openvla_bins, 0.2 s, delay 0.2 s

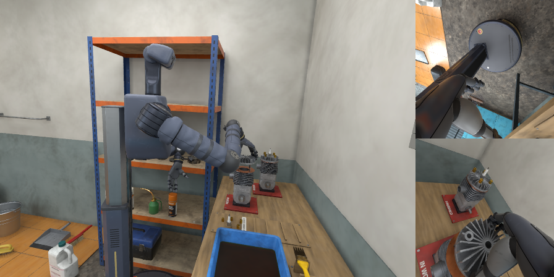R 216 116 1176, -4 98 20, 90 -5 44, 96, tips 16 -18 121, 21 111 121, 5 111 124, -12 107 122, -28 103 103. L -157 268 1182, 40 56 -72, 64 -74 -22, 96, tips 15 12 123, 21 -106 124, 4 -106 125, -13 -107 122, -28 -104 102. Base. Camera 602, 5 -98 -18

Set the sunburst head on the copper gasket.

127 131 129 128 126 128 255 128 128 128 128 128 128 128 128 128 128 128 128 128 128 128 128 128 128 128 128 128 255 128 128 128 128 128 128 128 128 128 128 128 128 128 128 128 128 128 128
